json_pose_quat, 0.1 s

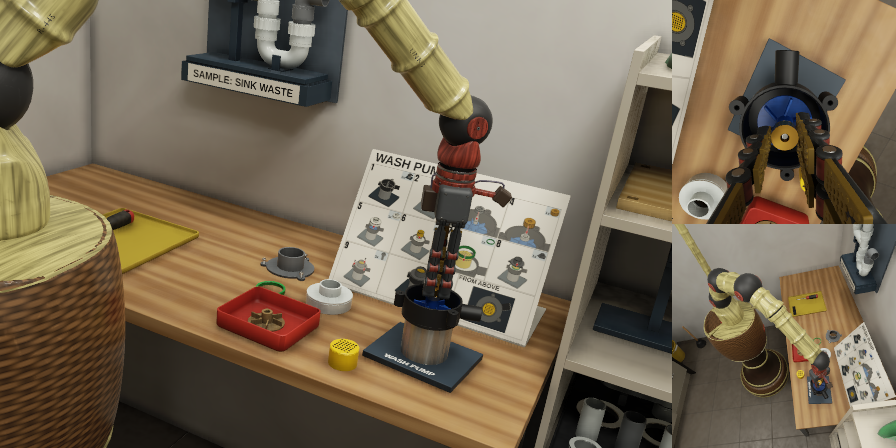R 489 -518 152, 0 1 -100, -94 -33 0, 26. Base. Camera -635 -738 666, 88 32 -36, 38 -92 11
{"arm": {"position": [0.489, -0.518, 0.152], "rotation": [0.001, -0.816, 0.578, 0.003], "gripper": 0.026}, "base": [0.000, 0.000, 0.000]}

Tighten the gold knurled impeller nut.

{"arm": {"position": [0.488, -0.518, 0.152], "rotation": [0.002, -0.663, 0.748, 0.003], "gripper": 0.023}}
